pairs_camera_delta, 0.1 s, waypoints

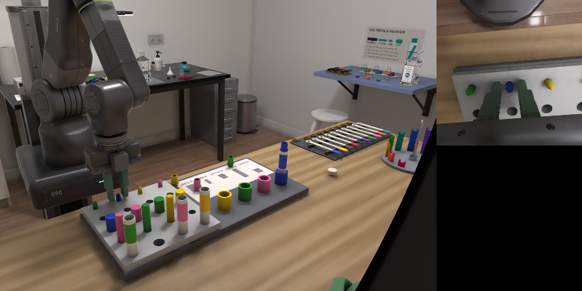R -233 111 793, -2 92 39, 78 -23 58, 22. Camera 464, 1 -92 -39

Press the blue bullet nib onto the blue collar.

position x=+0 y=+3 z=+1 rotation rx=-0.2 ry=+0.5 rz=+0.2
